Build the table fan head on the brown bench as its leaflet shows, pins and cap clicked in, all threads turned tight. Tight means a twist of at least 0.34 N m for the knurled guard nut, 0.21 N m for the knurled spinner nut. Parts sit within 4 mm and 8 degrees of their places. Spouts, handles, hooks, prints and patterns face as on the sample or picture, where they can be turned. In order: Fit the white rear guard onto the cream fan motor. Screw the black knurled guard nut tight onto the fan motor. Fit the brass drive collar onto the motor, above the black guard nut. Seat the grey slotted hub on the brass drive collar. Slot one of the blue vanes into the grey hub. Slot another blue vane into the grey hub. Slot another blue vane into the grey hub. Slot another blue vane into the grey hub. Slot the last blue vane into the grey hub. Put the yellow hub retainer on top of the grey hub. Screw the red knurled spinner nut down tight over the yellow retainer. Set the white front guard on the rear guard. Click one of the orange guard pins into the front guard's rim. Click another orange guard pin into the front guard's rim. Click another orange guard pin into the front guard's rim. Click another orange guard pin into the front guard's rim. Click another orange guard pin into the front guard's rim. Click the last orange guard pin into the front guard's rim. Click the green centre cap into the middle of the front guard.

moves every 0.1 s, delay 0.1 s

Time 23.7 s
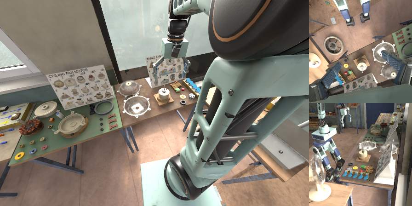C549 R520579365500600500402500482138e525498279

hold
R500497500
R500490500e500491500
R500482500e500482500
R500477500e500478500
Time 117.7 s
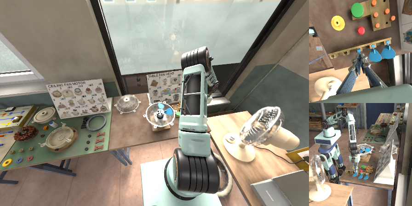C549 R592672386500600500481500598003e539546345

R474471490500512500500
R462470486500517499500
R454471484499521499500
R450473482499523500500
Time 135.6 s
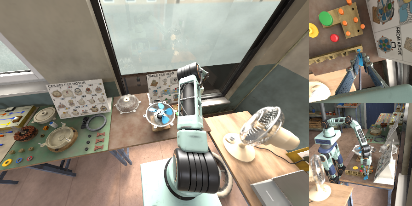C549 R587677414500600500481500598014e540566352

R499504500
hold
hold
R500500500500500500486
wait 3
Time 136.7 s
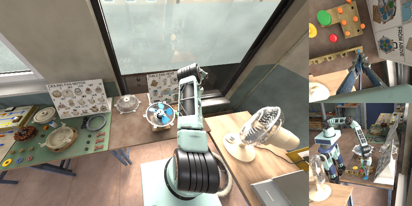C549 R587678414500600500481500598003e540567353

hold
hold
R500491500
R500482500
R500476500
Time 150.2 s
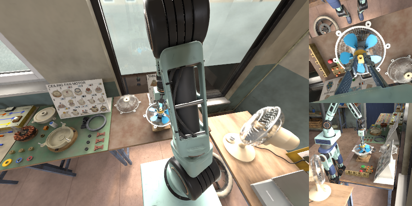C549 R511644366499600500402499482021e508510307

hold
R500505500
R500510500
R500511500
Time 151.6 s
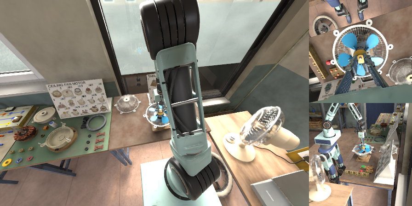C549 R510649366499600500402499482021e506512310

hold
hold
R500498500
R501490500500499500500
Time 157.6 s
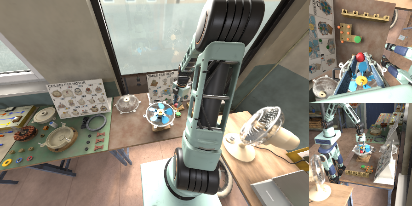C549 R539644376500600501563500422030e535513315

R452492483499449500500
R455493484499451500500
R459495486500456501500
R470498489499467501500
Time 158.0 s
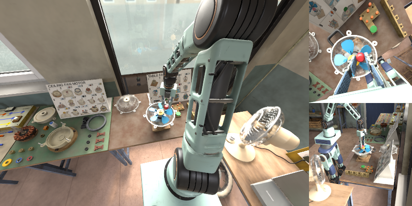C549 R519640369501600500599499487030e532509309

R481500493499479501500
R489502496500488501500
R495503498500494501500e505501502
hold
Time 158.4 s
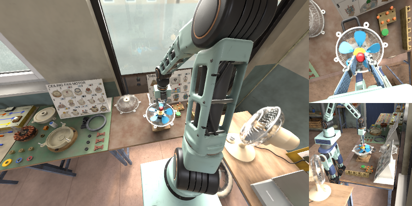C549 R511641366500600500599499517030e531508308

hold
R499500500
R499500500
hold
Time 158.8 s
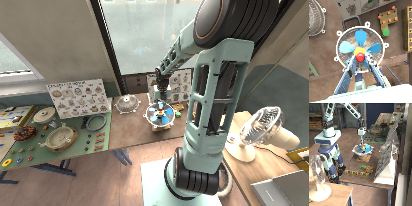C549 R510641366500600500598500518030e533509309

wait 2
R500503500
R500507501e504503505
R500507501e506504506
R500506500e505503505
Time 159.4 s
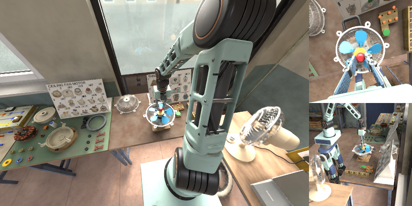C549 R510642366500600500598500517030e533509310

R500505500e504502504
R500504500e504502503
Re503502502
hold
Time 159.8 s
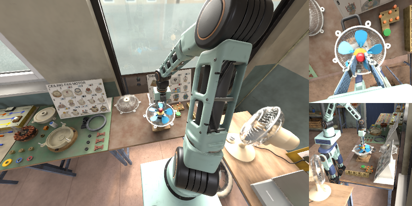C549 R510644366500600500598500518030e535510312

hold
R500501501500513500500
R500501501500528500500
R500501501500541500500
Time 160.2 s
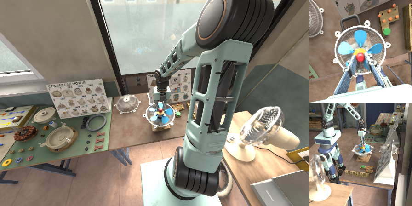C549 R510644366500600500600500510030e535510312

R499501501500551500500
R499501501500557500500
R499501501500557500500
R499501501500556499500
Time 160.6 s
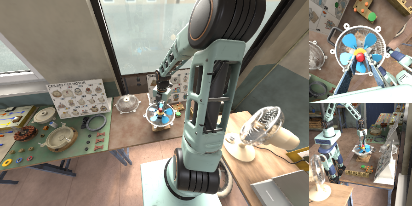C549 R510644366500600500581500442030e530510311

R499501501500557499500
R499501501500558499500
R499501502500557499500
R499501502500557499500
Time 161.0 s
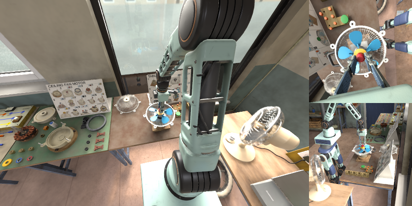C549 R511644366500600500510500400030e524509310

R499501502500557499500
R499500502500558500500
R499500503501557500500
R499500503501557499500
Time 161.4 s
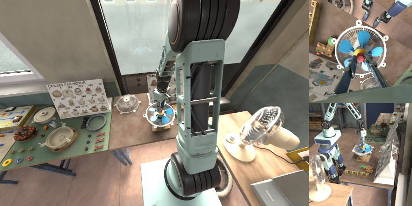C549 R511645366500600500432500427030e518509309

R499500503501557500500e481502498
R499500503501558500500
R499500503501558499500
R500500503501557499500
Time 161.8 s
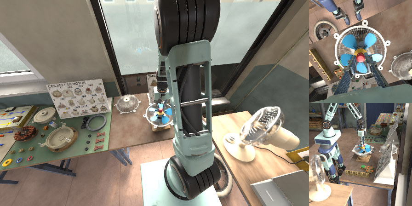C549 R511645366500600500400500504030e511510308

R500500503501558499500
R500500503501558499500
R500500503500557499500
R500500503500557499500
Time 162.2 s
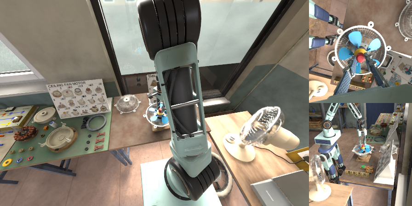C549 R510645366499600500438500578030e505511307

R500500503500557499500
R500500502500556499500
R500499502500557499500
R500499502500558499500
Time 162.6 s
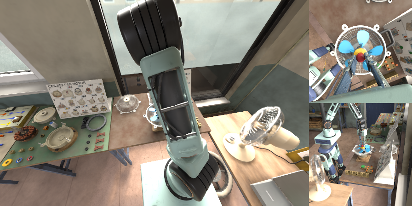C549 R510645366499600500517500599030e498513306

R499499502500558499500
R499499502500557499500e473513497
R499499502500554500500
R499499502500546500500
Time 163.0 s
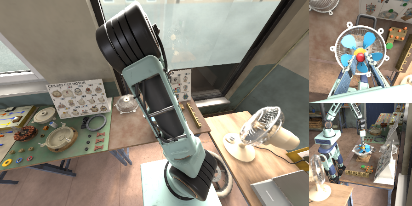C549 R510645366500600500586500551030e488517305

R499499502501534500500
R498499502501519500500
hold
hold
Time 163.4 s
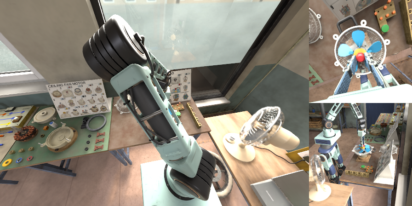C549 R511645366500600500600500501030e482521304

R499499501500500500510
R499499501500498500500
R500499500500486500500
R501499499500472500500
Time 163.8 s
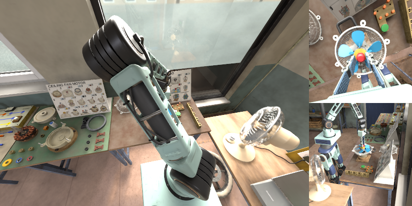C549 R511645366500600500600500501040e482521304

R501499500500458500500
R500499500500448500500
R500499500500444500500
R500500500500443500500
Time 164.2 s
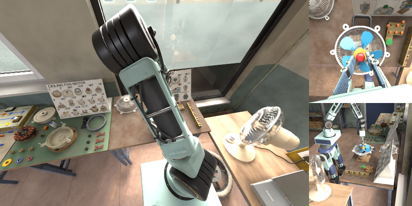C549 R511645366500600500582500557040e489517304

R500500500500442500500
R500500500500442500500
R500500500499442500500
R500500500499442500500
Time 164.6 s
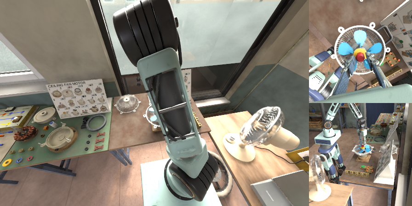C549 R511645366500600500509500600040e498512305

R500500500500443500500e515496502
R501500500500443500500
R500500500499442500500
R500500500499442500500
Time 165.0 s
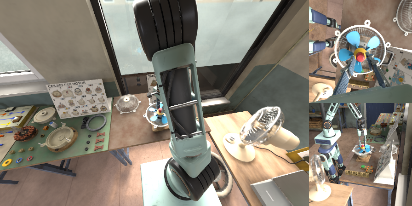C549 R511645366500600500429500571040e505511307

R500500500499443501500
R500500500499443501500
R500500500500443500500
R500500500500442500500
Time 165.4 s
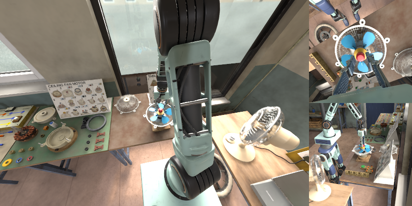C549 R511644366500600500400500491040e513510308

R500500500500442500500
R500501500500442500500
R500501500499443500500
R500500500499442500500
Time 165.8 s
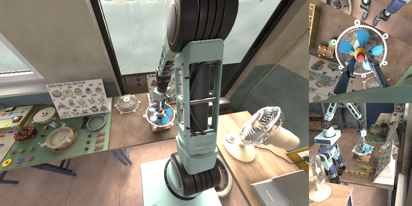C549 R511645366500600500444501417040e519509309

R500500500500443501500e511500501
R500500500500443501500
R499500500500442500500
R500500500500442500500
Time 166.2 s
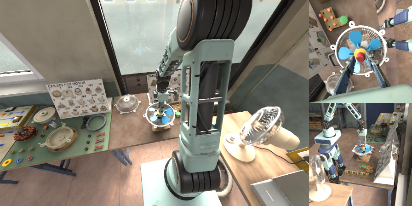C549 R510644366500600500528500404040e525509310

R500500500499442500500
R500500500499443500500
R500500500500443501500
R500500500500445501500
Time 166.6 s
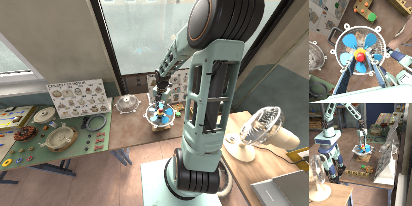C549 R510644366500600500592499461040e531510311

R500501500500453500500
R500501500500465500460e519505504
R500500500500481500500
hold
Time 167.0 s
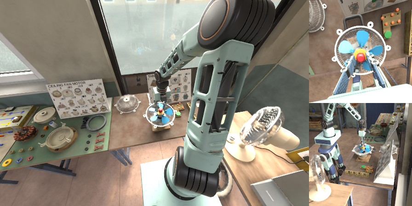C549 R510645366500600500595500530040e538511313

hold
hold
hold
R500500500500502500500
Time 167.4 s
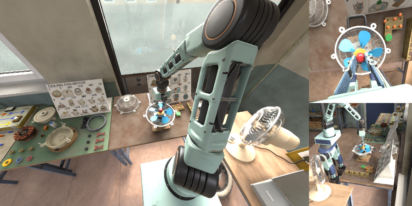C549 R510644366500600500594500535030e539512313

R500500500500513500500e505501501
R500501500500527500500
R500501500500542500500
R500501500500553500500
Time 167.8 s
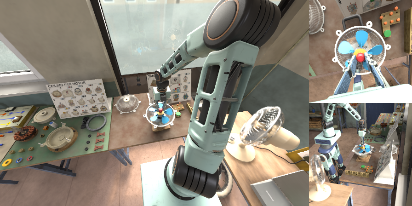C549 R510644366500600500599500515030e540512313

R500501500500557500500
R499501500500557500500
R499501500500559500500
R499501500500558499500
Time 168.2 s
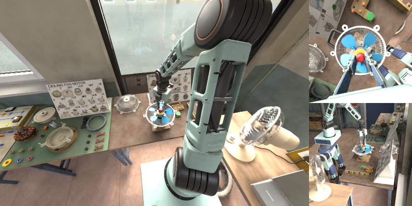C549 R511645366500600500577500437030e533510312

R499501500500558499500
R499501500500558500500
R498501501500557499500
R498501501500558499500
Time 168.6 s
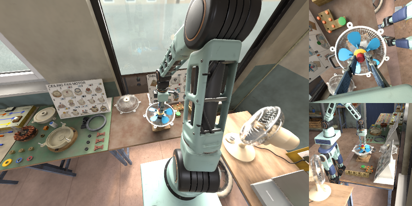C549 R511645366500600500501500400030e527509310

R498501501501558500500
R499501502501559500500
R499501502501557499500
R499501502501558499500
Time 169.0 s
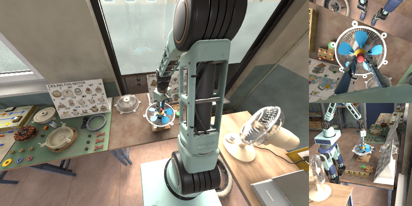C549 R511645366500600500423499436030e521509309

R499500503501558499500
R500500503501558499500
R500500503500558499500
R500500503500558499500
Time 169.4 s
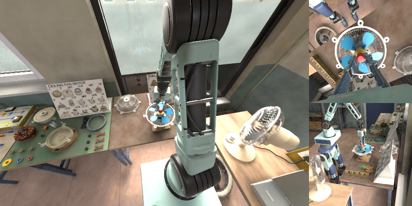C549 R510645366499600500402499518030e515509308

R501500503500558499500
R501500502500559499500
R501500502500559498500
R502500502500557498500
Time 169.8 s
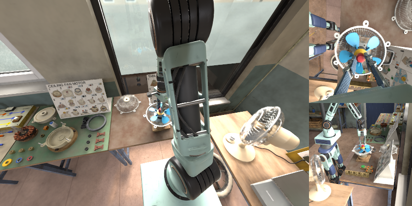C549 R510645366499600500451499587030e509510307

R502500502500558499500
R502500501500558499500
R502500501500558499500
R502499501500558500500e476508498
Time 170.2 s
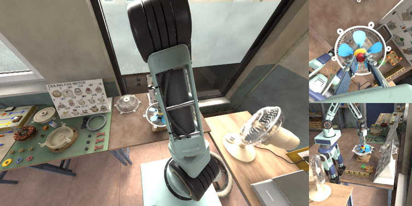C549 R510645366500600501535500594030e502512306

R502499500500558500500
R501499500500557500500e473511497
R501499500500547500500
R501499500500534500500
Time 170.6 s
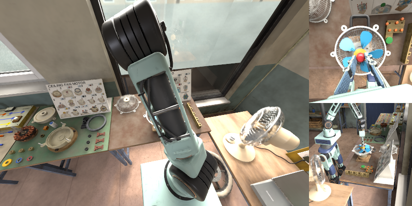C549 R511645366500600500595500533030e491516305

R501499500500520500500
hold
hold
hold
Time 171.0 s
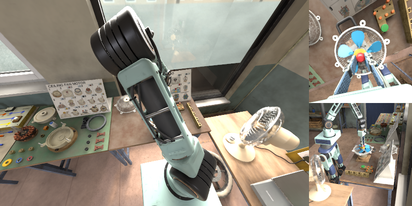C549 R511645366500600500600500500030e487518305

R500499500500500500510
hold
hold
hold
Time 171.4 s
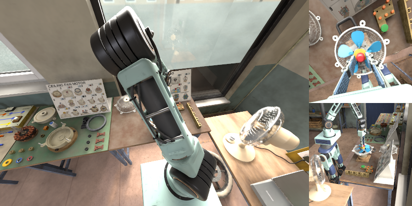C549 R511645366500600500600500500040e487518305

R500500500500492500500
R500500500500479500500
R500500499500465500500
R500500499499453500500
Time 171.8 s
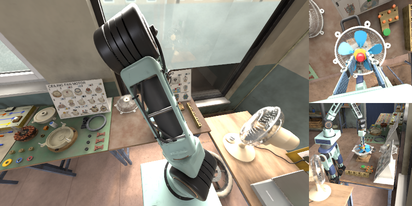C549 R511645366500600500598500521040e488517305

R500500500499445500500
R501500501500442500500
R500499501500441500500
R500499500500442500500
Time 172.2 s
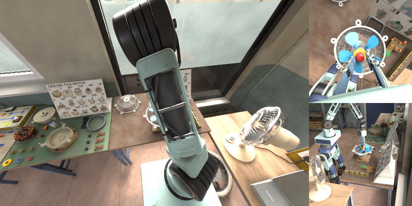C549 R511645366500600500550500587040e497513306

R500500500500443500500
R500501499499443500500
R500500500499443500500
R500500500500442501500
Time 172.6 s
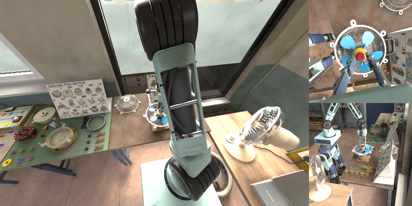C549 R511645366501600500465500594040e505511307

R500500500500442501500
R500500500499442500500
R500500500500443500500
R500500500500443500500
